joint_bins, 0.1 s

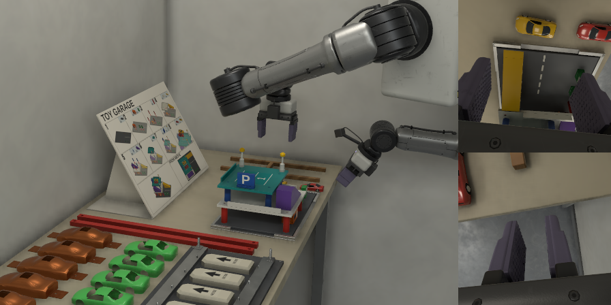R joints -21 17 -28 122 -4 -61 14, 306 -119 21, 54 20 -82, 34 -94 0, 23. L joints 63 20 -86 99 64 -89 5, 457 20 156, 0 1 -100, -96 -28 0, 80. Torso joints 502. Base. Camera -621 1586 724, 59 -74 -31, -78 -63 2

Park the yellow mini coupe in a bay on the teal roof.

128 128 128 128 128 128 128 63 123 127 126 122 123 133 125 217 128 128 128 128
